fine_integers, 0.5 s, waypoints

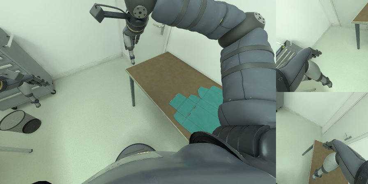R 501 -84 1189, 0 0 -100, 100 0 0, 96, tips 15 -12 123, 21 106 124, 4 106 125, -13 107 122, -28 104 102. L 460 335 1087, 0 0 -100, -100 0 0, 96, tips 15 12 123, 21 -106 124, 4 -106 125, -13 -107 122, -28 -104 102. Base. Head -15 54. Camera 119 -19 1426, 57 -15 -81, -26 -97 0
50064,-8358,118943,22222,22203,3,9600,1494,-1203,12306,2111,10564,12424,395,10632,12533,-1254,10668,12163,-2814,10436,10223,45968,33452,108738,-22214,22206,-27,9600,1510,1204,12307,2107,-10568,12422,400,-10622,12529,-1251,-10690,12154,-2811,-10438,10221,0,0,0,-2606,9427

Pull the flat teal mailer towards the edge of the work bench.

50206,-8441,118853,22225,22212,-4,9600,1492,-1200,12307,2112,10562,12425,393,10631,12533,-1256,10666,12164,-2815,10434,10224,46216,33343,108729,-22218,22212,-5,9600,1510,1204,12307,2107,-10569,12422,400,-10622,12529,-1251,-10690,12154,-2811,-10438,10221,-255,20,-1646,-2598,9425
